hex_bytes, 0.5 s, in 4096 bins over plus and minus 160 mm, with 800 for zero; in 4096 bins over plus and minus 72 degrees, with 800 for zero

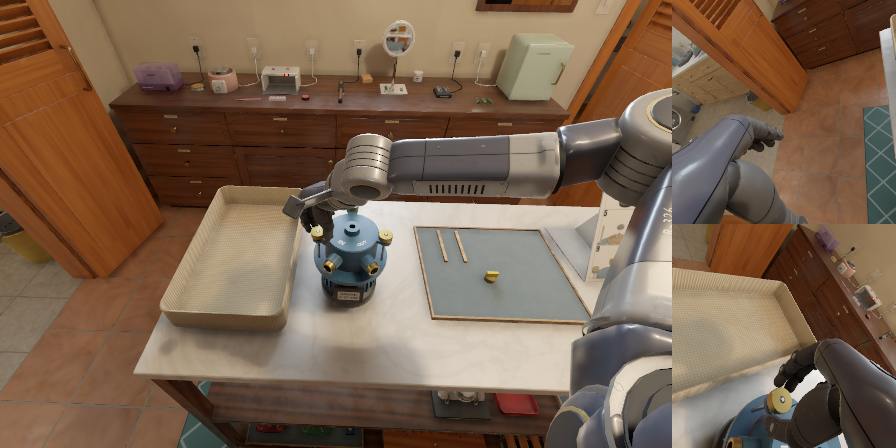R -32 439 422, 1 100 0, -58 0 82, 31, tips 14 24 124, 23 68 125, 7 71 125, -10 42 58, -22 41 53. L -492 332 181, 0 100 0, 53 0 -85, 96, tips 15 12 123, 21 -106 124, 4 -106 125, -13 -107 122, -28 -104 102. Base. Head -12 45. Camera 640, 1 70 71, 100 -1 0

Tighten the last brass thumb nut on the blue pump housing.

8107FC7F98087FE3ACAD680080080080181580D8008008008027F183E8067EE8337F4804801800800800000800800800800800800800800800800800800800800800800800800800800
